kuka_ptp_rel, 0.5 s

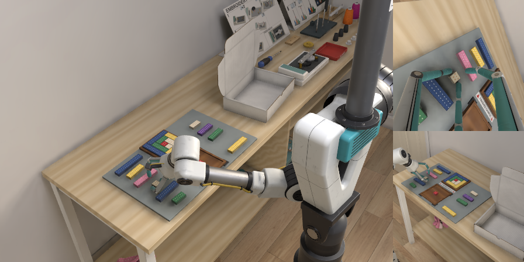R joints 19 -12 -50 91 -19 -85 102, 585 148 29, 58 7 -81, 51 -81 29, 39, tips 0 -26 199, 23 13 200, -22 13 200. Torso joints 351. Base. Camera -324 711 1094, 59 -50 -63, -68 -73 -6

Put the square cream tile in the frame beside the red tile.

GRIP(23.6)
SET_thumb({thumb_x 0.0, thumb_y 6.0, thumb_z -1.0})
SET_index({index_x -6.7, index_y -3.9, index_z -1.1})
SET_middle({middle_x 5.7, middle_y -3.5, middle_z -1.0})
